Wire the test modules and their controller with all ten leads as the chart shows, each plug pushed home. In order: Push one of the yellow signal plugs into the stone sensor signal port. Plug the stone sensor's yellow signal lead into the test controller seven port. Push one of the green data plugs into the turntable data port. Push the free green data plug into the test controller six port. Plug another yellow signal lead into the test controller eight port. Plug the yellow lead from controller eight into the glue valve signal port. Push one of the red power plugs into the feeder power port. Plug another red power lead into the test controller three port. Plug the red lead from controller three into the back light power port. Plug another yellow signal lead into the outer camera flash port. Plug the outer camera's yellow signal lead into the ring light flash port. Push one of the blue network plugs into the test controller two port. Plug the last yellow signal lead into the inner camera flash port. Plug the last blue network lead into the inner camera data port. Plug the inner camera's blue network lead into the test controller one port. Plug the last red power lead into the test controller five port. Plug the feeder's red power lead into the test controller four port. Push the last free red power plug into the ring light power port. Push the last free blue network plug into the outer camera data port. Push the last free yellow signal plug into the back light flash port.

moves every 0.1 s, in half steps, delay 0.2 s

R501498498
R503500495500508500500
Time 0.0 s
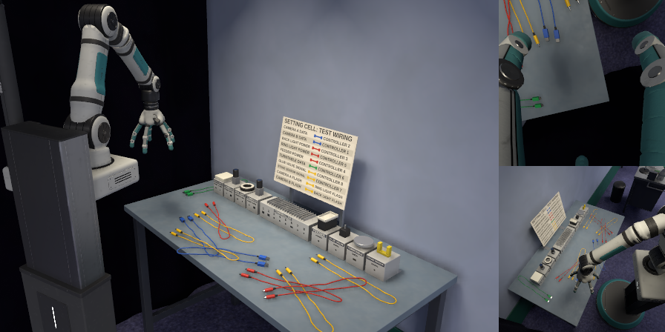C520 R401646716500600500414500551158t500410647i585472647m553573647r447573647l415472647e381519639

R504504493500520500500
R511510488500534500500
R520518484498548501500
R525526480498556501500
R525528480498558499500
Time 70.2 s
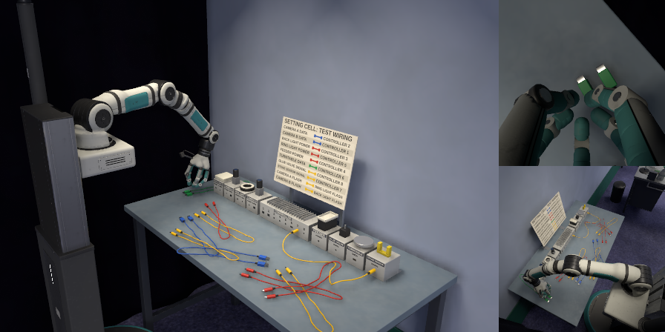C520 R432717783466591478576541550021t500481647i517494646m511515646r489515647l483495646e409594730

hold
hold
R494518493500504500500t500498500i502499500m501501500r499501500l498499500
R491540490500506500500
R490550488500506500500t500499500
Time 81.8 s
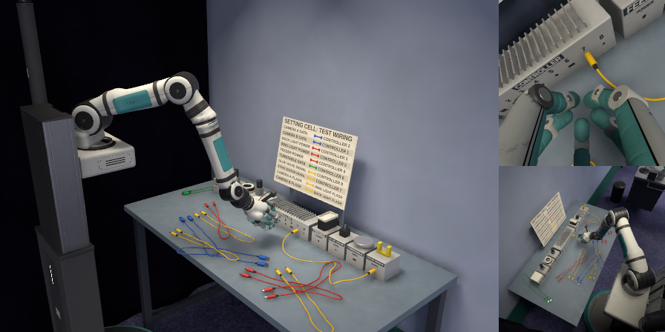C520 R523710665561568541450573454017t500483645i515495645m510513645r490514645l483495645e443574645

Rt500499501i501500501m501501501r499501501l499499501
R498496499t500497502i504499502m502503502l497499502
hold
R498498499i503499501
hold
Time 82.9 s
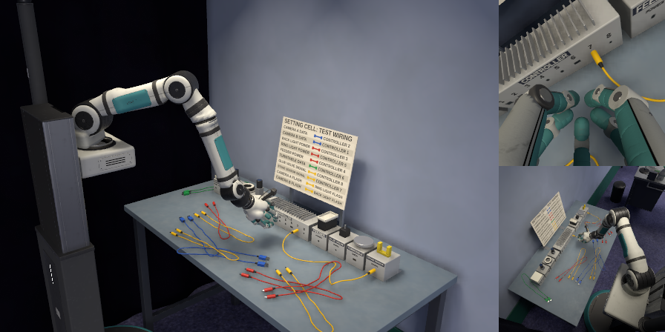C520 R521708666556568546454573449020t500482647i518494646m511515646r489515646l483494646e443572643

R436486580493438506500
R434490587493438506500
R435492589493440504500
R433494591492442502500
R433496591492442502500
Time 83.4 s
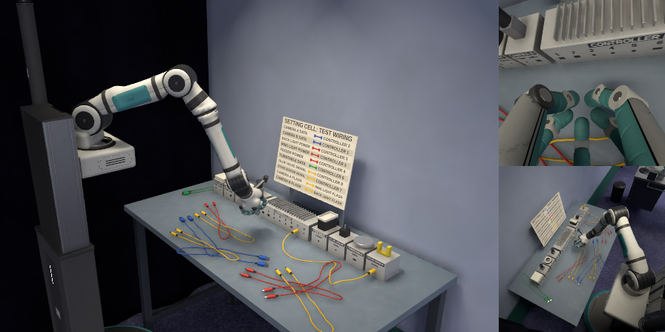C520 R506704684524574563483567428020t500482647i518494646m511515646r489515646l483494646e442568649

R435498590492444502500
R435498590494444502500
R435500590494446500500
R435500590493446498500
R436502592493446498500
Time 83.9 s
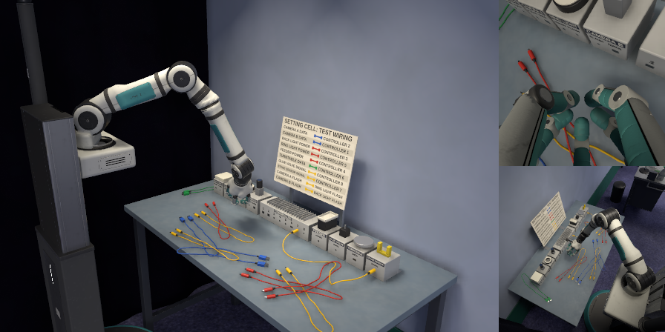C520 R488704709489578561522562424020t500482647i518494646m511515646r489515646l483494646e441567665

R436502592493446498500
R435504590493446498500
R435504590495446497500
R435506590494446495500
R435506590494446495500
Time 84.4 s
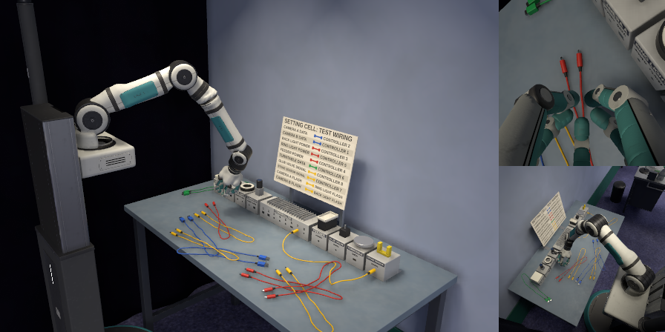C520 R470705733464583543558556441020t500482647i518494646m511515646r489515646l483494646e438570685

R433506591496446495500
R433508589498446492500
R433510589498444492500
R433510589498444492500
R432512587498442492500
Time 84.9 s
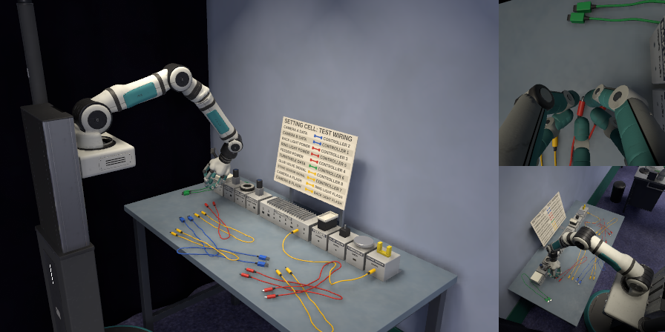C520 R453707757453586517582550474020t500482647i518494646m511515646r489515646l483494646e428575706

R433514583500442492500
R437518575500440492500
R444518563502442493500
R458518540503454495500
R474514518503470495500
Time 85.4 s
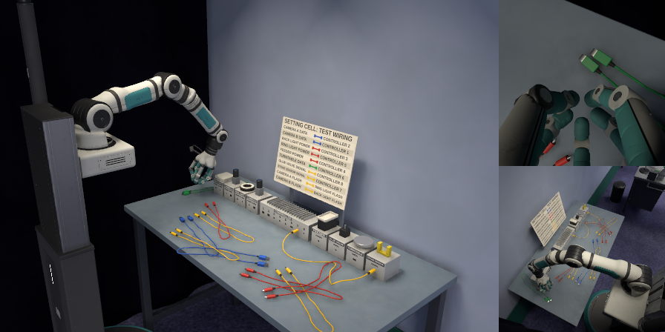C520 R436711779457590490587544521020t500482647i518494646m511515646r489515646l483494646e415587725

R489506503501484498500
R498500499
R499498498
hold
hold
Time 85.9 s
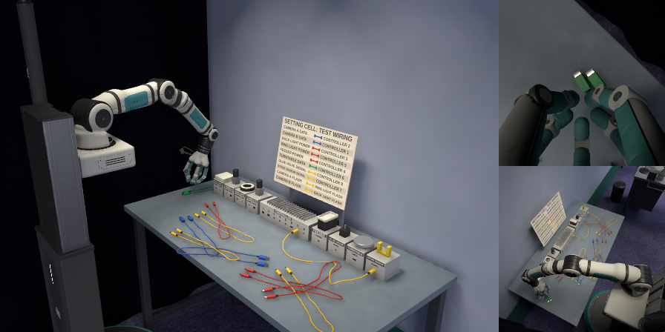C520 R430715785464591481581541543020t500482647i518494646m511515646r489515646l483494646e408593730

hold
R501498496
R500498494
hold
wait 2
R478514504500502500500
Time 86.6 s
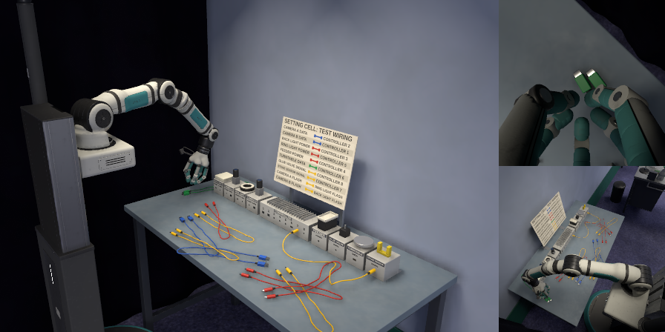C520 R430715785464591481581541543020t500482647i518494646m511515646r489515646l483494646e409593730

R455530511
R442538515500502500500
R448534514
R468530505
R491522497
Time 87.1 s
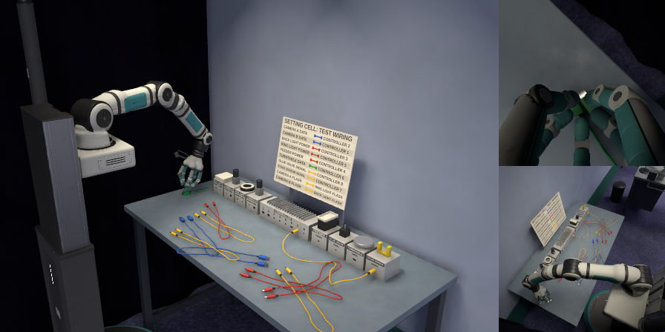C520 R420721788464591481581541541020t500482647i518494646m511515646r489515646l483494646e405596733

R503512491502502499500
R507504483
R507500481
R507498481r497503503
R507498483r497504503
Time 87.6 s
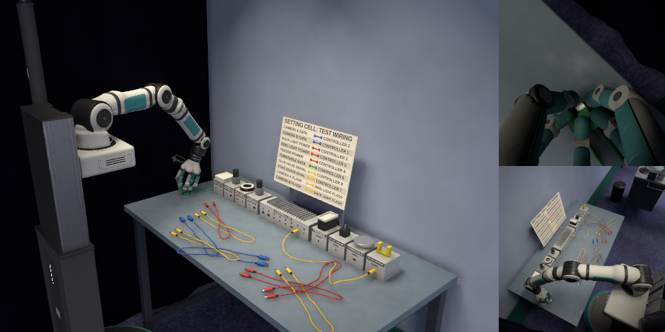C520 R419726787464591482582541541018t500482647i518494646m511515646r491512645l483494646e404598733

R506498484r497505503
R505488488
R506474492r496506503
R521464494r498503502
R538462493r500499500
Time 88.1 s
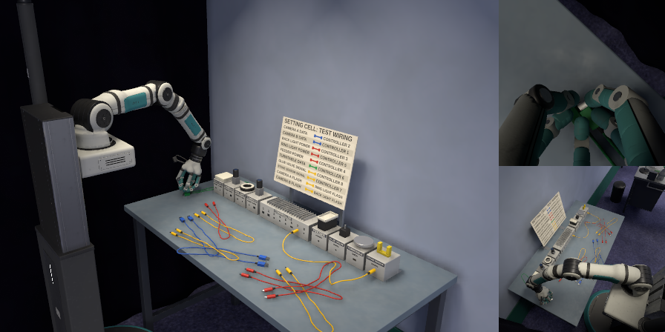C520 R420724784464591482582540541021t500482647i518494646m511515647r489515647l483494646e406596732

R547462490r501498499
R547464490
R532476495r501499499
hold
hold
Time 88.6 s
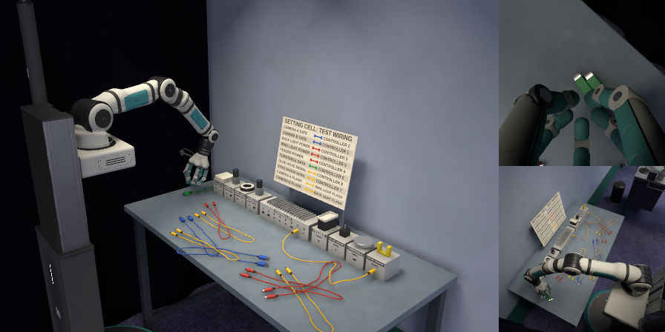C520 R431715782464591482582540541022t500482647i518494646m511515647r488516647l483494646e409591729

hold
R504494507500496500500
R511490516500490500500
R512494519500490500500
R511500516500490500500
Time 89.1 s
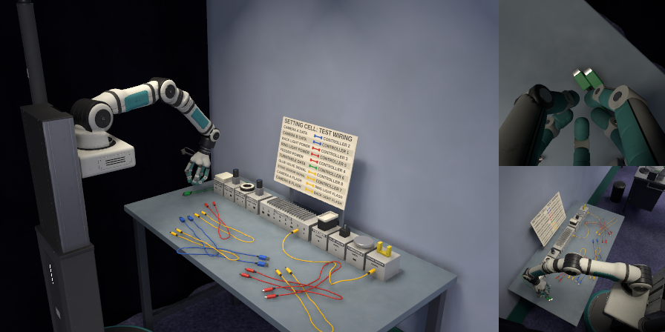C520 R432714783464591481581541543021t500482647i518494646m511515647r489515647l483494646e410592729

R507500508
hold
hold
hold
R481510487t500496500i503499500m502502500r498502500l497499500
R466522477t500495500i504498500m503503500r498503500l496499500
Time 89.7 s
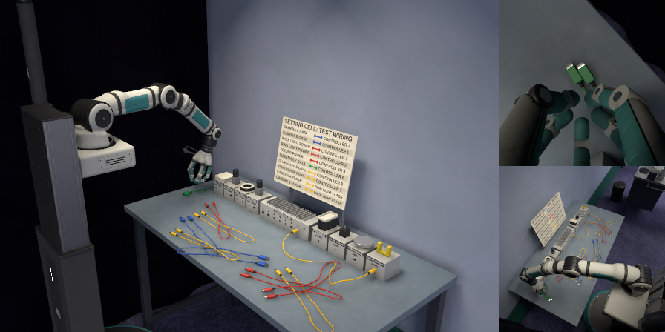C520 R434714787465591479578541547021t500482647i518494646m511515647r489515647l483494646e409598730

R458526473m502503500r498503500
R458524473
R460524472i501500500
R463524474
R476524482
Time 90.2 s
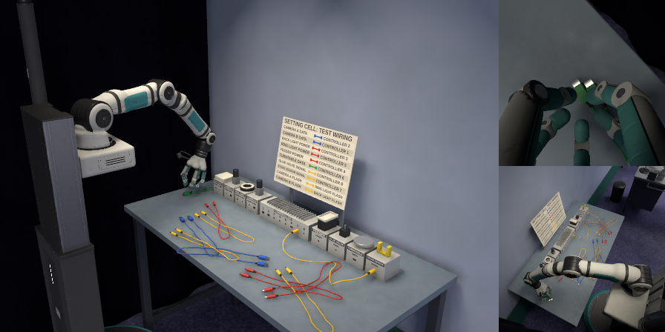C520 R426720782465591479578541547029t500477647i521493646m513518647r487518647l479493646e407593731

R491520492
R499514498
R501508496
R505506490m502504502
R514504485m502506503
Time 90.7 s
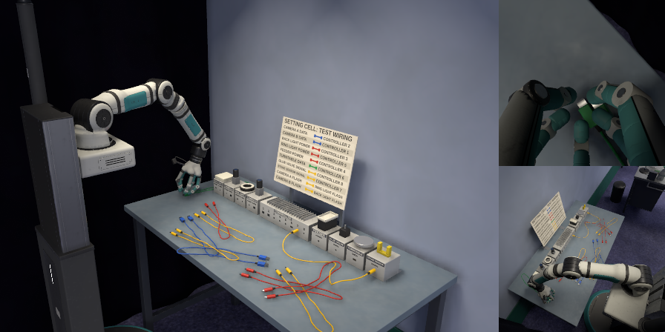C520 R421725779465591479578540547027t500477647i522493646m512515645r486518646l479493646e406594732

R518504482m502508503r500502500
R518502484m502509504
R513498488m502510504
R506494492m501510504
R501484496
